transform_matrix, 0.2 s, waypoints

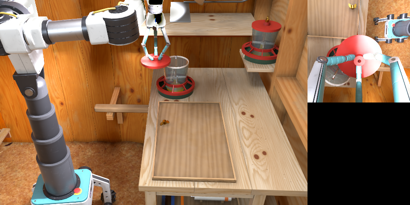R 530 83 228, 0 0 -100, -83 55 0, 24, tips 0 -17 198, 17 10 199, -16 10 199. Base. Camera 449 -1154 840, 4 82 -57, 100 -7 -2
matrix: -0.554 -0.832 -0.003 0.530 -0.832 0.554 -0.002 0.083 0.004 0.001 -1.000 0.228; gripper: 0.024; thumb: 0.000 -0.017 0.198; index: 0.017 0.010 0.199; middle: -0.016 0.010 0.199
base: 0.000 0.000 0.000

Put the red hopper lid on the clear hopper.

matrix: -0.593 -0.805 0.003 0.573 -0.805 0.593 0.001 0.126 -0.003 -0.001 -1.000 0.234; gripper: 0.009; thumb: 0.000 -0.004 0.194; index: 0.000 0.001 0.193; middle: 0.001 -0.001 0.192
